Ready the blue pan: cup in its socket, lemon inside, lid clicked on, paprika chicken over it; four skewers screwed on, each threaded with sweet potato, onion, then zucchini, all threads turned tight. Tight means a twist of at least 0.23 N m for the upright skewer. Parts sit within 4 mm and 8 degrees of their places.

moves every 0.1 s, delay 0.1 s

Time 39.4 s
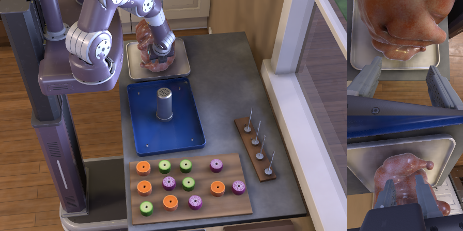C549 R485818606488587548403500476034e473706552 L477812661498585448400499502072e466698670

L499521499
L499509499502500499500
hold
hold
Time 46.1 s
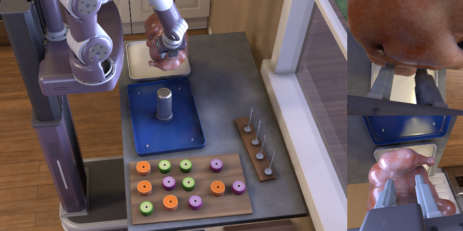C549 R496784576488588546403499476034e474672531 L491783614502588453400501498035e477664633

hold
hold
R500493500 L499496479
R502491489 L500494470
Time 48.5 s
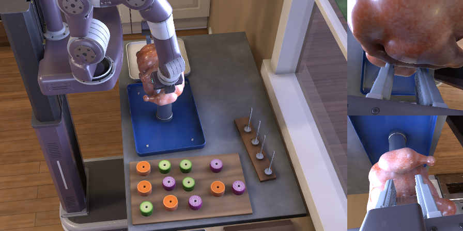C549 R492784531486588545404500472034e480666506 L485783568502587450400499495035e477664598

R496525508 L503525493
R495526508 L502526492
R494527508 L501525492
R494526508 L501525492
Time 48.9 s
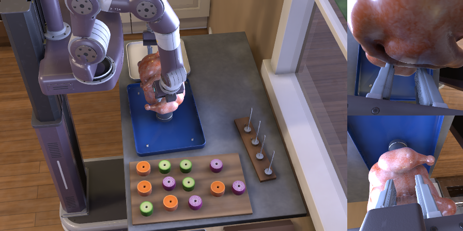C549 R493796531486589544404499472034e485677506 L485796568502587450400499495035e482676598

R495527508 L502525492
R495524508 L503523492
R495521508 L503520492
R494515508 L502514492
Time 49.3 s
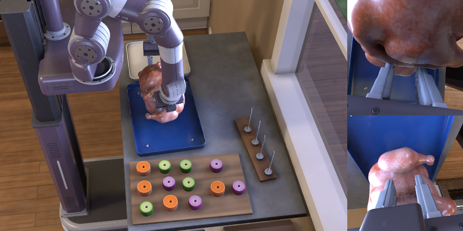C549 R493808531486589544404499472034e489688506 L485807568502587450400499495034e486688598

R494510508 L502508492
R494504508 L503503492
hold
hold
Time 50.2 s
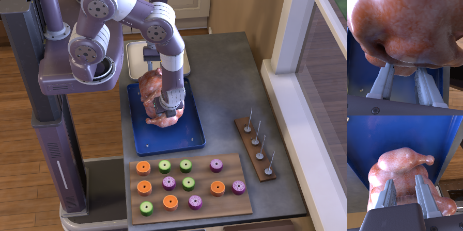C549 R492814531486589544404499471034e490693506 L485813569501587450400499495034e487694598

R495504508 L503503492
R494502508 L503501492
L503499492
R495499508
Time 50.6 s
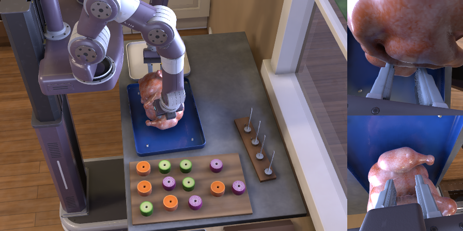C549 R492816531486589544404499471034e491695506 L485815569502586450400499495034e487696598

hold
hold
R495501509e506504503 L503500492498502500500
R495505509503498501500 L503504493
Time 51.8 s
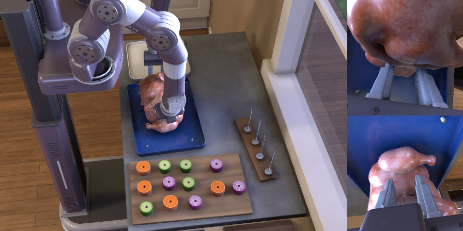C549 R493819531485588545404499471034e493699505 L485819570500586450400497495035e489699599

R504499474502497499500 L499498526498501495500
R519494473499492497500 L502493540502499497500
R531488486495485497500 L512488544507497500500
R542483504492478496500 L526481541512495501500
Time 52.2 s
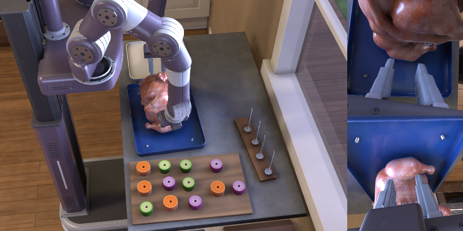C549 R500817522483589543408501460034e498698500 L487816583505588452400501493035e488696613

R549479518490473494500 L537475536515493502500
R549477524490471492500 L540472532516492503500
R545478524491472491500 L538472530516491503500
R535482519494476492500 L532476525514493502500
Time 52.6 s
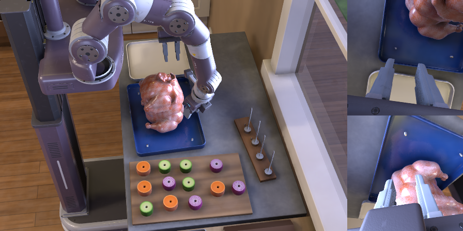C549 R521809531479596521432501426034e504690516 L503805598505596473402500482035e491681613

R527485514496481493500 L525481520511495502500
R524487511496483494500 L521483518510495502500
R525487511497483494500 L520484518509495502500
R526487511497484493500 L519487517507496502500
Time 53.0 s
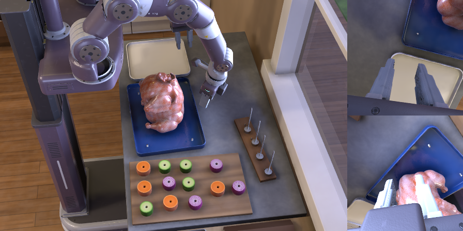C549 R532803536484598510455502411034e505688523 L513798606504599487403500475035e498672612

R526487512498484493500 L517490515506497501500
R526487512498484493500 L515490515506497501500
R532485513498482492500 L514491515505498501500
R540483515498480491500 L512495514504498501500
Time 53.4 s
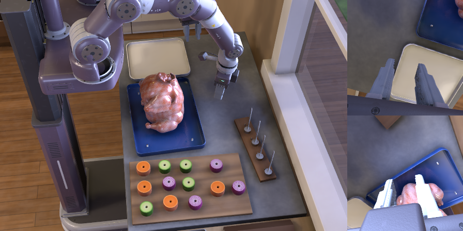C549 R545798542493600504479502402034e506687528 L521794613502600495404500471035e498670613

R536487514499483493500 L508498509
R526493510500489495500
R514498505500495497500
hold
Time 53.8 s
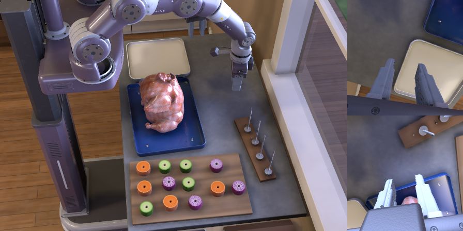C549 R558795546499600502497502400034e508690530 L523794615501600497405500470035e498670614

hold
hold
L499499500
hold
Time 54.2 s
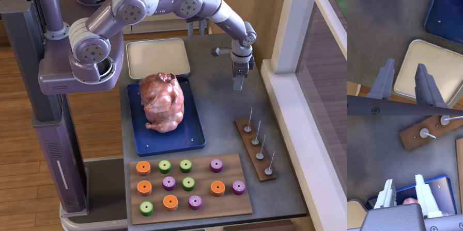C549 R557795546500600502497502400034e508690530 L523794615501600497405500470035e498670613

hold
R499499500 L499499500
hold
L499499500
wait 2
B501498500
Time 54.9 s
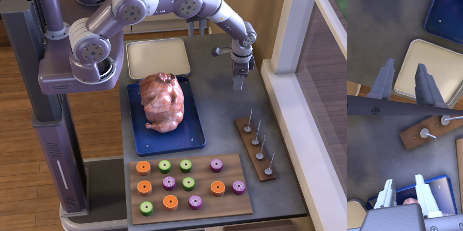C549 R558795547500600502497502400034e508690530 L523794615501600497405500470035e498670614

B503490500
B507476500
L500499496501500500500 B510463501
B513452501
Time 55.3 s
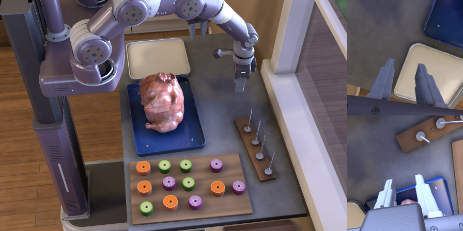C549 R561794539500600501497501400034e512690522 L526794608502600497405501470035e502670605

B516444501
B517442501
B517443501
B515447500
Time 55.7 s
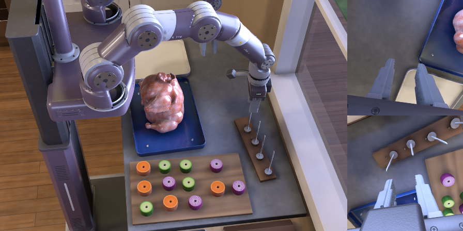C549 R571795514500600502498502400034e521690499 L537794583501600498405501470035e511670582

B513455500
B510466500
B506479501
hold
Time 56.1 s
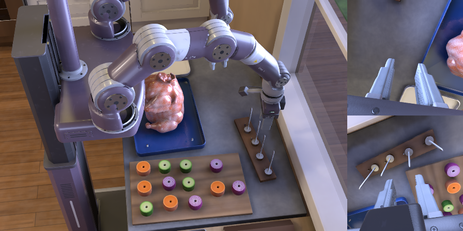C549 R577795499500600503498503400034e527690484 L543794568501600498405501470035e517670567

hold
hold
hold
hold
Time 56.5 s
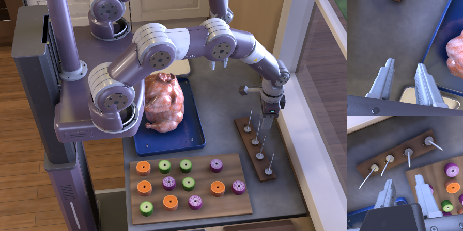C549 R577794502500600502498502400034e527690484 L542794570502600497405501470035e517670567

hold
hold
hold
hold
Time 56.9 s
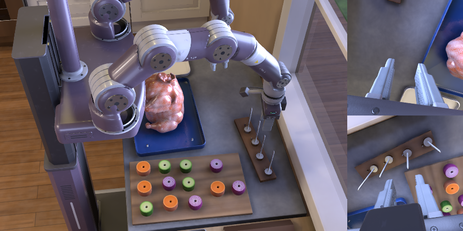C549 R577795500500600502498502400034e528690484 L542794569501600497405501470035e517670567

R499509498499501500490
R501520496498501500500
R501522495498501500500
R500516496
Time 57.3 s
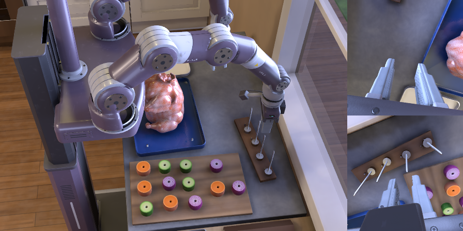C549 R578801499499600500497500400024e529696485 L542794569501600497405501470035e517670567

R500508498500501499500
R499502499
hold
hold
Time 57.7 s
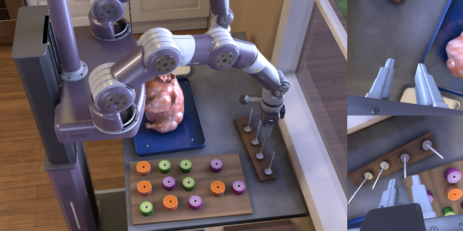C549 R578803499500600500496500400024e530697484 L542794569502600497405501470035e517670567

R499507499
R499514499501500500500
R499517499
R500517499
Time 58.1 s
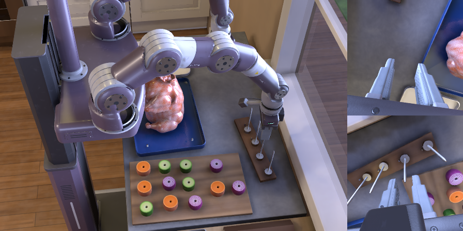C549 R578809499500600500496500400024e530701484 L542794569501600497405501470035e517670567

R499514499
R499510500
R499505500
hold
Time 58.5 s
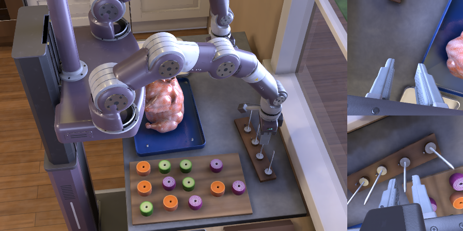C549 R578814499500600501496501400024e531706485 L542794569501600497405501470035e517670567

hold
R499499499500500500476 L499499499500500500489
hold
hold
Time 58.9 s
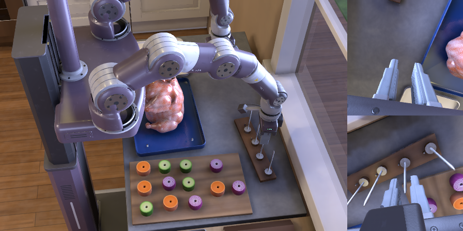C549 R578814499500600500496500400004e531706484 L542794569501600497405501470024e517670567

hold
R499497500 L500500498
R498485500500498500500 L507502488
R497473498499494500500 L516505476500499500500
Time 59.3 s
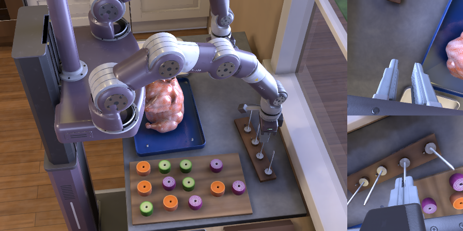C549 R578811499500600500497500400004e531704484 L544794567501600497405500470024e518671566

R492471491499481500500 L525507462501498501500
R485476485500469500500 L531508453501497501500
R482484481500463500500 L535508448501496500500
R481490480499462501500 L534508449501496499500
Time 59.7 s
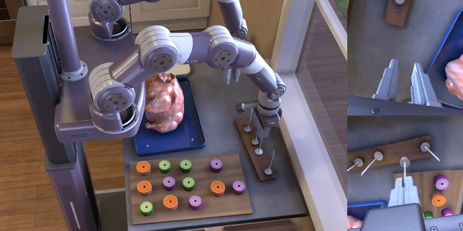C549 R573802494501600500535500406004e528691481 L557798549500600499406500465024e523679552

R482493481499462501500 L531508453
R482494482499462500500 L528508459500498499500
R482493483499462500500 L520509470
R483493483499462500500 L512509481499499500500
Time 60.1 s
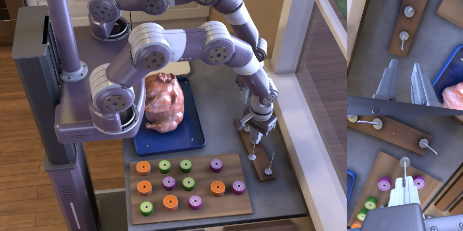C549 R566799486500600500580500440004e525685477 L569802532500600501407500462024e525690541

R483492483500462500500 L506505492
R482491483500462500500
R481490482499462500500 L499499500500500499500
R480490481499463500500
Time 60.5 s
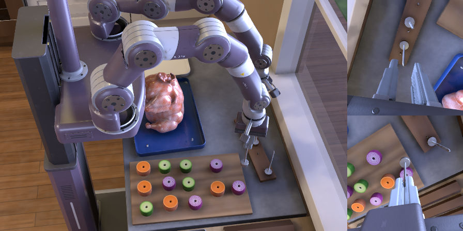C549 R559796478501600500600499493004e521679472 L570804530500600500408500462024e526693540

R482493482499470501500
R485497485499478501500
R491499492499488500500
hold
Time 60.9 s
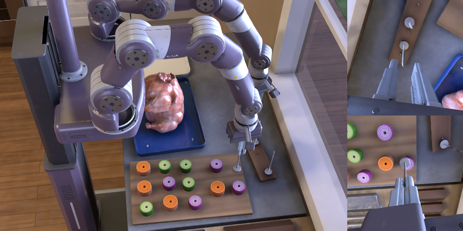C549 R553794472500600500597500526004e518675469 L570804529500600500407500462024e525693540

R499499500500499500500
L499499501
hold
hold
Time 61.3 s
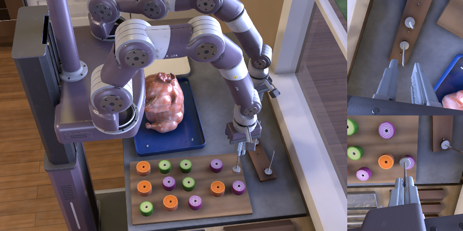C549 R553794472500600500596500527004e518675469 L570804530500600500407500462024e526693540

hold
R499499501
R498498502
hold
R499499501
hold
R499499500
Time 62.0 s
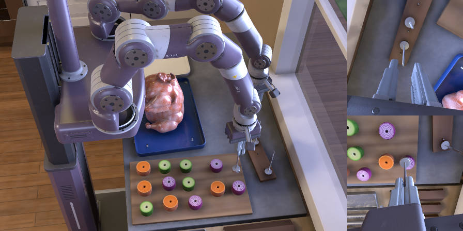C549 R553794472500600500596500527004e518675469 L570804530500600500407500462024e526693540

L499503501
L499510503
L499516504
L499519503
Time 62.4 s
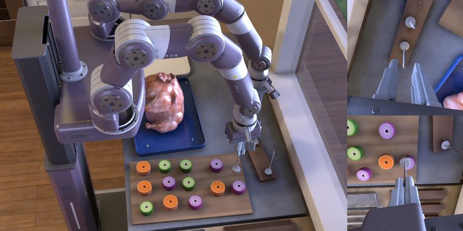C549 R553794472500600500596500527004e518675469 L570808530500600500408500462024e526697540

L499517501
L499514500
L499508500
hold
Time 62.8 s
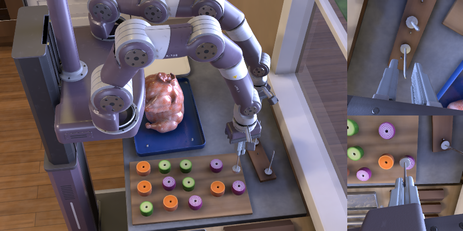C549 R553794472500600500596500527004e518675469 L570814531500600500408500462024e527702540

hold
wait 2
L499499500499500499476
hold
L499499501500500500500
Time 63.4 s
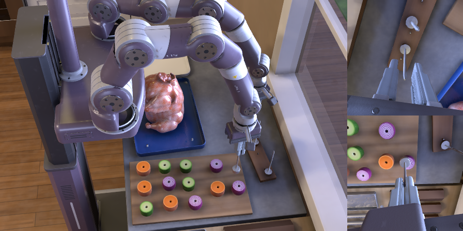C549 R553794472500600500596500527004e518675469 L570814530501600500407500462004e527702540

hold
R498500502500499500500 L499497500
R491502510500494500500 L499484500500499500500
R482506521500487500500 L496471503500498500500
